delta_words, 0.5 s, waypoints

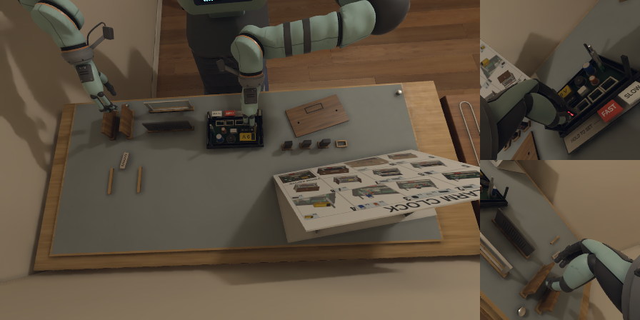R -381 546 328, 0 100 0, 14 0 -99, 32, tips 13 17 105, 18 61 106, 3 62 105. L -6 624 301, -1 100 -1, -7 1 100, 9, tips 12 -28 105, 18 -49 106, 4 -50 105. Base. Camera 682, -5 96 26, 100 5 0

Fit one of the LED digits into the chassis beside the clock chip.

R right 0t501500500i500500500m500499500 L right 1 up 19 near 1 tipaway 0 open 11t500506500i500493500m500493500 B500500500
